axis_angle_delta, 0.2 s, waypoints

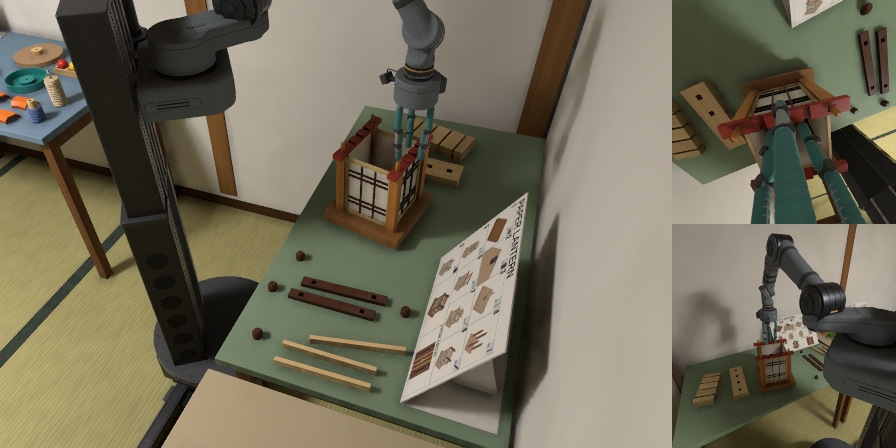R 550 -148 239, 0 0 -100, -28 -96 0, 46. Base. Camera 115 -1142 999, 18 70 -69, 97 -24 0

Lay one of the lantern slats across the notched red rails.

position: -0.8 -1.6 3.4; rotation: 0.00 0.00 -1.00 3.5; gripper: 4.3
